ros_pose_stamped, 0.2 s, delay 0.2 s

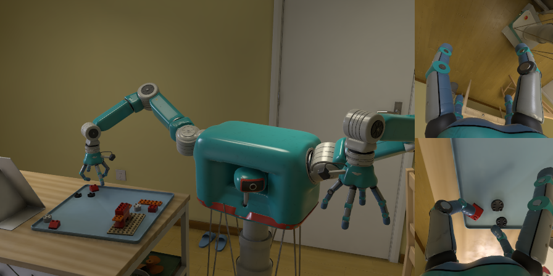R 173 -683 67, 0 1 -100, 91 -42 -1, 41, tips 0 -27 111, 96 0 109, 0 27 112, -96 0 109. L 385 447 310, 0 0 -100, 0 -100 0, 126, tips 0 73 123, 73 0 123, 0 -73 123, -73 0 123. Base. Camera 1367 673 779, -80 -53 -29, -55 84 0
right_pose: {position: {x: 0.1734, y: -0.6834, z: 0.0672}, orientation: {x: -0.843, y: -0.538, z: -0.002, w: 0.007}}
right_gripper: {position: 0.0414}
right_thumb: {thumb_x: 0.0000, thumb_y: -0.0275, thumb_z: 0.1110}
right_index: {index_x: 0.0961, index_y: 0.0000, index_z: 0.1085}
right_middle: {middle_x: 0.0000, middle_y: 0.0273, middle_z: 0.1115}
right_ring: {ring_x: -0.0955, ring_y: 0.0000, ring_z: 0.1085}
left_pose: {position: {x: 0.3853, y: 0.4472, z: 0.3096}, orientation: {x: 1.000, y: 0.000, z: -0.001, w: 0.000}}
left_gripper: {position: 0.1261}
left_thumb: {thumb_x: 0.0000, thumb_y: 0.0727, thumb_z: 0.1231}
left_index: {index_x: 0.0728, index_y: 0.0000, index_z: 0.1231}
left_middle: {middle_x: 0.0000, middle_y: -0.0728, middle_z: 0.1231}
left_ring: {ring_x: -0.0728, ring_y: 0.0000, ring_z: 0.1231}
base: {forward: 0.0000, left: 0.0000, turn_left: 0.000}

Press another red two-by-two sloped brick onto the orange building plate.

right_pose: {position: {x: 0.1577, y: -0.7146, z: 0.0577}, orientation: {x: -0.821, y: -0.571, z: 0.001, w: 0.003}}
right_gripper: {position: 0.0409}
right_thumb: {thumb_x: 0.0000, thumb_y: -0.0270, thumb_z: 0.1107}
right_index: {index_x: 0.0954, index_y: 0.0000, index_z: 0.1092}
right_middle: {middle_x: 0.0000, middle_y: 0.0272, middle_z: 0.1116}
right_ring: {ring_x: -0.0951, ring_y: 0.0000, ring_z: 0.1089}
left_pose: {position: {x: 0.3856, y: 0.4473, z: 0.3094}, orientation: {x: 1.000, y: 0.000, z: 0.000, w: 0.000}}
base: {forward: 0.0002, left: 0.0000, turn_left: 0.000}
